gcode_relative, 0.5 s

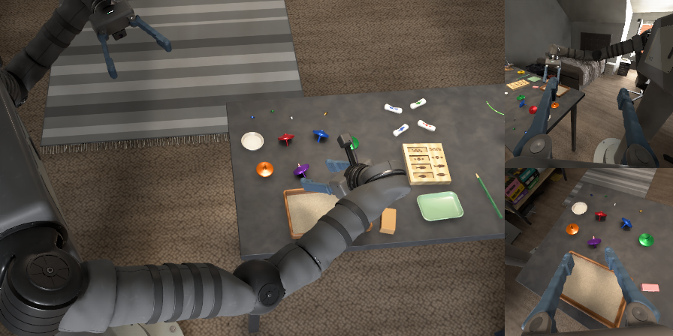R 664 -100 103, -10 68 -73, 98 20 4, 66. L 385 264 297, 8 -99 -7, -99 -7 -8, 124. Camera 154 -674 1235, 28 49 -83, 88 -48 1

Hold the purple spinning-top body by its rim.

T1 G91 G1 X2.1 Y34.8 Z-40.5 A-1.6 B0.9 C0.9 S65.8
T2 G91 G1 X0.1 Y0.0 Z0.0
